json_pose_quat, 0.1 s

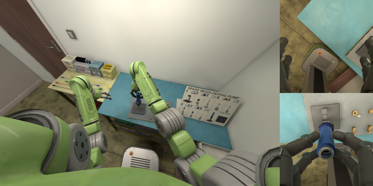R 498 84 256, 0 0 -100, -10 -100 0, 20, tips 19 -18 146, 18 18 147, -18 18 147, -18 -19 147. L 415 360 233, 18 -2 -98, 60 -79 13, 126, tips 18 74 147, 18 -74 147, -18 -74 147, -18 74 147. Base. Camera 105 13 847, 57 9 -82, 15 -99 0
{"right": {"position": [0.498, 0.084, 0.256], "rotation": [0.001, 0.999, -0.049, 0.001], "gripper": 0.020, "thumb": [0.019, -0.018, 0.146], "index": [0.018, 0.018, 0.147], "middle": [-0.018, 0.018, 0.147], "ring": [-0.018, -0.019, 0.147]}, "left": {"position": [0.415, 0.360, 0.233], "rotation": [0.040, 0.943, 0.320, 0.081], "gripper": 0.126, "thumb": [0.018, 0.074, 0.147], "index": [0.018, -0.074, 0.147], "middle": [-0.018, -0.074, 0.147], "ring": [-0.018, 0.074, 0.147]}, "base": [0.000, 0.000, 0.000]}

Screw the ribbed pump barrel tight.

{"right": {"position": [0.498, 0.084, 0.255], "rotation": [0.001, 0.996, 0.086, 0.001], "gripper": 0.013, "thumb": [0.019, -0.014, 0.146], "index": [0.018, 0.013, 0.147], "middle": [-0.018, 0.013, 0.147], "ring": [-0.018, -0.014, 0.147]}, "left": {"rotation": [0.040, 0.943, 0.320, 0.082]}}
